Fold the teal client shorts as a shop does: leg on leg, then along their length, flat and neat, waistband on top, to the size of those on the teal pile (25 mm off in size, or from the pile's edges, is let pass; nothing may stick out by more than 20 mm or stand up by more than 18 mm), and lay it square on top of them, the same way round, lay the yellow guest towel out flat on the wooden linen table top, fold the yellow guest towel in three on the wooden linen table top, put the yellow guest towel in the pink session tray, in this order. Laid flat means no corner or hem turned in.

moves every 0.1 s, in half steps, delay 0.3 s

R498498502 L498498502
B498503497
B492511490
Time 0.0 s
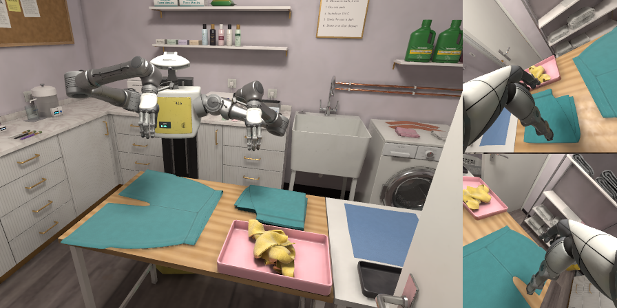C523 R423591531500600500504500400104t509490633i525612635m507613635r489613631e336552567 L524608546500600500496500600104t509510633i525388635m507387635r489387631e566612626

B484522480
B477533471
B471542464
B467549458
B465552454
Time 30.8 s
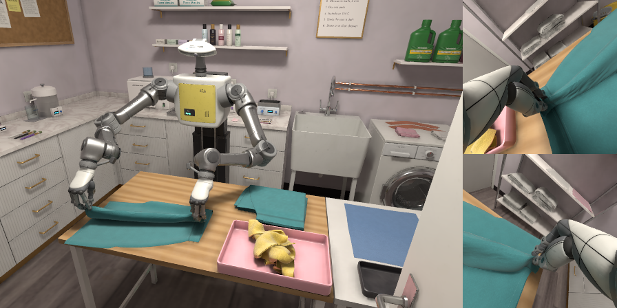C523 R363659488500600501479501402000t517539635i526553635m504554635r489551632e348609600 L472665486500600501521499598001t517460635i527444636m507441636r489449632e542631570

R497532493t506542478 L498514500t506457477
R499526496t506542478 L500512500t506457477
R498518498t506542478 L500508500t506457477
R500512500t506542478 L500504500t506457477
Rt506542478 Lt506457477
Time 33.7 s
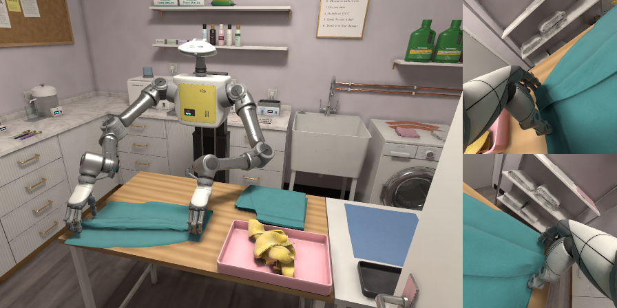C523 R362670484500600500480500402090t510498634i525604636m506605635r489605631e355612597 L471670484500600500520500598091t510503634i525395635m506396636r489395631e540632570

R502494502 L500494502
R502494502
L498494502
R500494502 L500494500
R500494502
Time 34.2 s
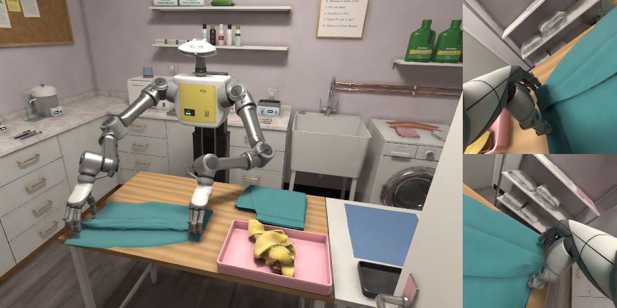C523 R362669484500600500480500402090t510498634i525604636m506605635r489605631e355612597 L471669484500600500520500598091t510503634i525395635m506396636r489395631e540632570

R500494502 L500494502
L500494502
R499494504 L500494502
hold
R500494502500498500500 L500494502
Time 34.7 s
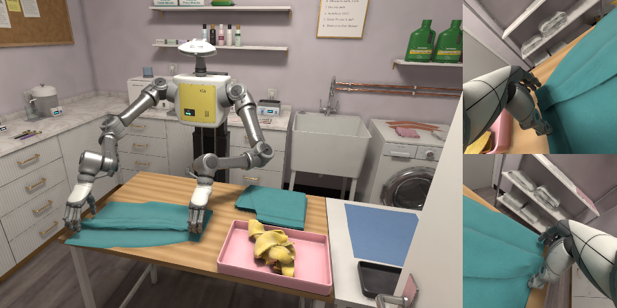C523 R362668484500600500480500402090t510498634i525604636m506605635r489605631e355612597 L471668484500600500520500598091t510503634i525395635m506396636r489395631e540632570

hold
R502496502
hold
L500496502
hold
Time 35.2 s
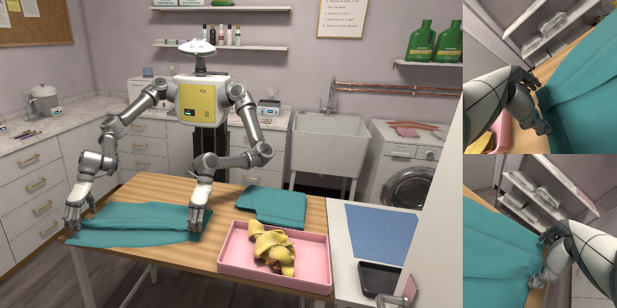C523 R362668483500600500481500402090t510498634i525604636m506605635r489605631e355611597 L471668484500600500520500598091t510503634i525395635m506396636r489395631e540631570

hold
R501496504498500502500 L500498502500500502500
R504494511493502503500 L497494504495500503500
R510490522489502502500 L493488507491500502500
R518486534483502503500 L484484511483502503500
